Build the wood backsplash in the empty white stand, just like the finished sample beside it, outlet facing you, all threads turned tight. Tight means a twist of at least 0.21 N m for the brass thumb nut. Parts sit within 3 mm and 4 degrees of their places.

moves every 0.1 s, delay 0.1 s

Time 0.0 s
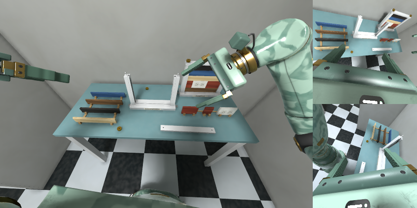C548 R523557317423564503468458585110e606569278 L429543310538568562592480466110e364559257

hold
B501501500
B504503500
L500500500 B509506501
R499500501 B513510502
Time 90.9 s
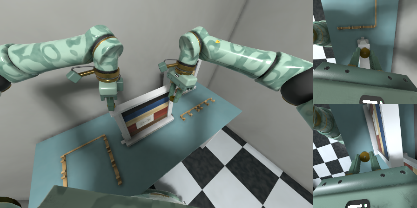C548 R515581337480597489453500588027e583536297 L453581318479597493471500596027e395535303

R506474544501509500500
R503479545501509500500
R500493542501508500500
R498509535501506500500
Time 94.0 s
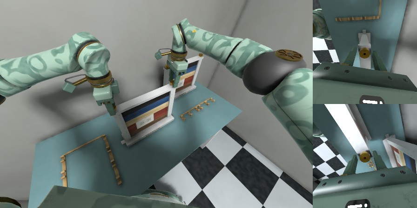C548 R517585362498600499468500595046e558533301 L453585318498600499471501596046e386544296

L501499499
hold
R500499499500500500492 L500500500500500500492
hold
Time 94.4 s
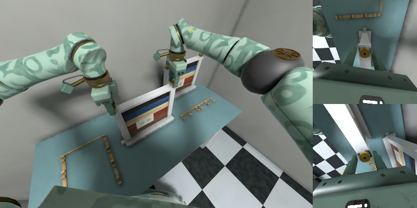C548 R517585362500600500468500595046e557533301 L453585318500600500471500596042e385544296

L500500499500500500492
hold
L500499499500500500492
R500499500500500500492
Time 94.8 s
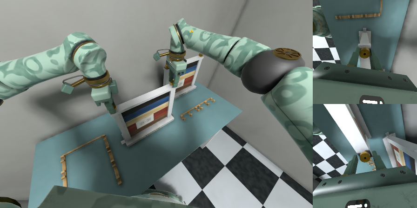C548 R517585362500600500468500595038e558533301 L453585317500600499471501596027e385545296

hold
R500500499500500500492
L500499500500500500492
hold
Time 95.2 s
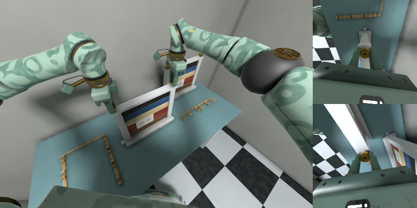C548 R517584362500600500468500595028e557533301 L453585318500600499471501596027e385545296

hold
R500500500500500500492
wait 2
L500500500
R500501500501503500500 L500501500500504500500
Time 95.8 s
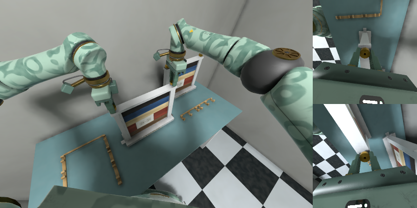C548 R517584362500600500468500595027e557533301 L453585318500600500471501596027e385545296

R500501500500522500500 L500501500500522500500
R500501500500542500500 L500501500500541500500
R500501500500551500500 L500501500500549500500
R500501500500553500500 L500501500500550500500
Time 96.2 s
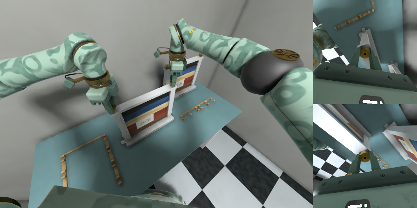C548 R517584362500600500520500598027e557533302 L453585318500600500522500598027e385542296

R500501500500552500500e500507501 L500501500500550500500
R500501500500553500500 L500501500500551500500
R500501500500553500500 L500501500500551500500
R500501500500552500500 L500501500500550500500
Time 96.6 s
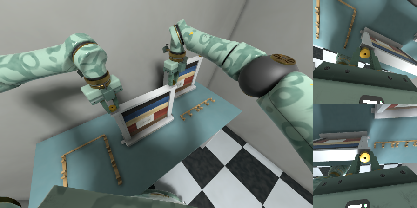C548 R517585362499600500578500562027e558536302 L453585318500600500578500562027e385539296

R500501500500553500500 L500501500500550500500
R500501500500553500500 L500501500500551500500
R500501500500552500500 L500501500500551500500
R500501500499552500500e498508500 L500501500500550500500
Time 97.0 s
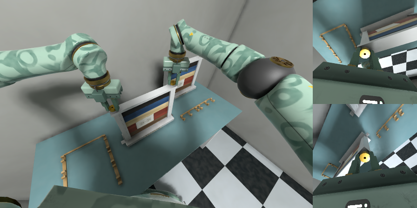C548 R517585362499600501597501477027e558537302 L453586318500600500598500480027e384535295

R500501500499552500500 L500501500500550500500
R500501500500552500500 L500501500500550500500
R500501500500552500500 L500501500500550500500
R500501500499552500500 L500501501500550500500
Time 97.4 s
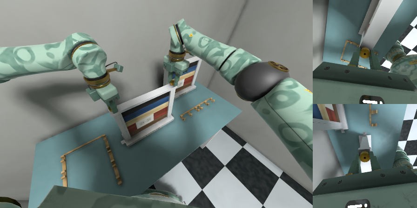C548 R517585362500600501552501415027e557540302 L453585318500600500557500418027e384532294

R500501500499553500500e499498499 L500501501500551500500
R500501500500553500500 L500501501500551500500
R500501500500552500500 L500501501500550500500
R500501500499552500500e500500499 L500501501500550500500
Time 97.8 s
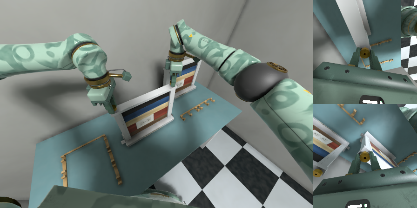C548 R517585362500600501484501401027e557540302 L453586318500600499493499400027e385530294

R500501500499553500500 L500501501501551500500
R500501500500553500500e501499500 L500501501500551500500
R500501500500552500500 L500501501500551500500
R500501500499548500500 L500500501501550500500
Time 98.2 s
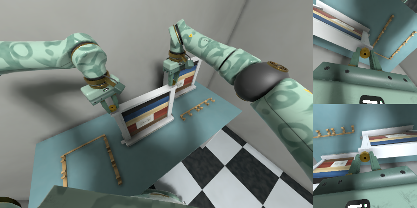C548 R517585362500600500413500451027e557540302 L453585318500600499419500441027e385526294

R500501500500530500500 L500500501501551500500
R500501500500511500500 L500500501500551500500
L500500501501550500500
L500500501501547500500
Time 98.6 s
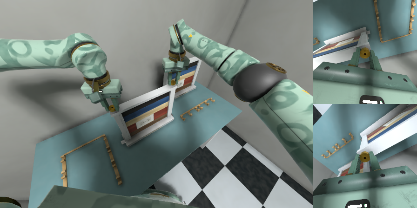C548 R517585362500600500403500476027e557540302 L453586318500600500401501515027e385524293

L500500501500529500500
hold
hold
hold
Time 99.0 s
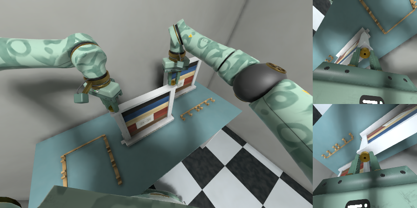C548 R517585362500600500403500476027e557540302 L453586318500600499408501540027e385523293

R500501500500478500521 L500500501501478500521
R500501500500456500500 L500500501501456500500e499502500
R500499500500449500500 L500500500500449500500
R500498499500448500500 L500500499500448500500
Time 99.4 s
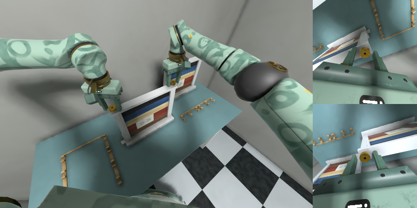C548 R517585362500600500421500438048e557540302 L453586318500600500400500498048e385524293

R500499499500449500500 L500500499500449500500
R500500499500449500500 L500499499500449499500
R501499500500449500500 L500499500500449499500
R500499500500449500500 L500500499500449500500
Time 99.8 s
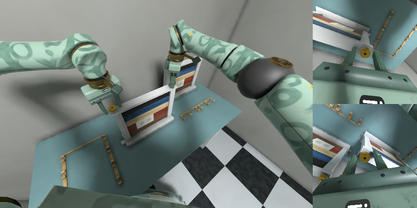C548 R517585362500600500498500400048e558536302 L453586318501600500438500422048e384527293

R500499499500449500500 L500500499500449500500
R500499499500449500500 L500499500500449500500
R500499499500449500500 L500500499500448500500
R500500500500449500500e500500500 L501500499500449500500e500503500
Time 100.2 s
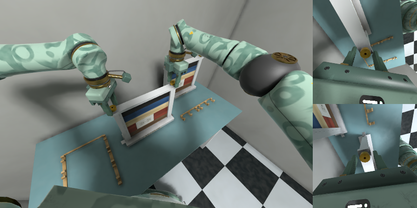C548 R517585362500600500569500428048e558534302 L453586318500600500512500401048e384530294

R500500500500449500500 L500499500500449500500
R500499499500449500500 L500499500500449500500
R500499499500449500500 L500500499500449500500
R500500499500449500500 L500500499500449500500
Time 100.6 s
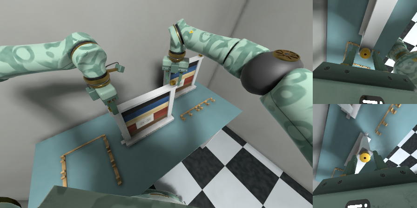C548 R517585362500600500600500498048e558533301 L453585318500600499578499438048e384532294

R500499500500448501500 L500500499501449500500
R500499500500449501500 L500500499500449500500
R500499499500450500500 L500500499500449500500
R500499499500449500500 L500499500500449500500
